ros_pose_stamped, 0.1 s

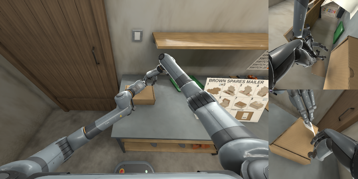R 675 -133 914, -8 4 -100, 12 99 3, 30, tips 16 24 124, 26 70 125, 6 70 125, -13 40 67. L 604 -58 961, 79 -17 -59, -29 74 -60, 0, tips 18 -41 123, 24 -52 124, 6 -50 123, -14 -43 57. Base. Head -1 47. Camera 130 -1 1425, 69 -1 -73, -1 -100 0
right_pose: {position: {x: 0.6752, y: -0.1333, z: 0.9136}, orientation: {x: -0.060, y: -0.997, z: -0.016, w: 0.041}}
right_gripper: {position: 0.0297}
right_thumb: {thumb_x: 0.0165, thumb_y: 0.0238, thumb_z: 0.1238}
right_index: {index_x: 0.0256, index_y: 0.0703, index_z: 0.1248}
right_middle: {middle_x: 0.0056, middle_y: 0.0696, middle_z: 0.1246}
right_ring: {ring_x: -0.0131, ring_y: 0.0401, ring_z: 0.0665}
left_pose: {position: {x: 0.6040, y: -0.0583, z: 0.9608}, orientation: {x: -0.276, y: 0.849, z: -0.229, w: 0.389}}
left_gripper: {position: 0.0000}
left_thumb: {thumb_x: 0.0177, thumb_y: -0.0412, thumb_z: 0.1230}
left_index: {index_x: 0.0239, index_y: -0.0518, index_z: 0.1243}
left_middle: {middle_x: 0.0056, middle_y: -0.0497, middle_z: 0.1229}
left_ring: {ring_x: -0.0136, ring_y: -0.0431, ring_z: 0.0567}
base: {forward: 0.0000, left: 0.0000, turn_left: 0.000}
head: {pan: -0.009, tilt: 0.815}

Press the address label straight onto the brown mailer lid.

right_pose: {position: {x: 0.6753, y: -0.1333, z: 0.9134}, orientation: {x: -0.060, y: -0.997, z: -0.016, w: 0.041}}
right_gripper: {position: 0.0299}
right_thumb: {thumb_x: 0.0164, thumb_y: 0.0239, thumb_z: 0.1238}
right_index: {index_x: 0.0257, index_y: 0.0703, index_z: 0.1248}
right_middle: {middle_x: 0.0056, middle_y: 0.0700, middle_z: 0.1248}
right_ring: {ring_x: -0.0132, ring_y: 0.0399, ring_z: 0.0658}
left_pose: {position: {x: 0.6021, y: -0.0572, z: 0.9575}, orientation: {x: -0.211, y: 0.869, z: -0.192, w: 0.404}}
left_thumb: {thumb_x: 0.0207, thumb_y: -0.0522, thumb_z: 0.1190}
left_index: {index_x: 0.0229, index_y: -0.0438, index_z: 0.1213}
left_middle: {middle_x: 0.0056, middle_y: -0.0478, middle_z: 0.1218}
left_ring: {ring_x: -0.0133, ring_y: -0.0423, ring_z: 0.0575}
head: {pan: -0.010, tilt: 0.815}
